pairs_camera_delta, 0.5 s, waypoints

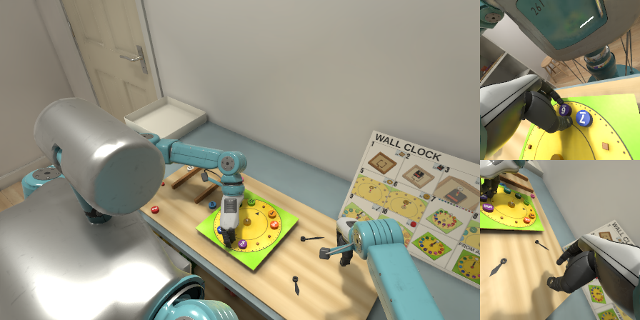R 245 222 750, 5 77 63, 10 -63 77, 19, tips 15 23 124, 15 71 125, 6 44 74. L -30 226 914, 4 78 63, 2 -63 78, 18, tips 15 -25 124, 16 -71 126, 6 -45 63. Base. Camera 801, -4 -78 -62

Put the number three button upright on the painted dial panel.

R: grip=-1 thumb thumb_x=+0 thumb_y=+0 thumb_z=+0 index index_x=+0 index_y=-1 index_z=+0 middle middle_x=+0 middle_y=-1 middle_z=+0 | L: position x=-20 y=-23 z=-4 rotation rx=+0.6 ry=+5.2 rz=+4.0 grip=+1 thumb thumb_x=+0 thumb_y=+0 thumb_z=+0 index index_x=-1 index_y=+1 index_z=-1 middle middle_x=+0 middle_y=+0 middle_z=+6
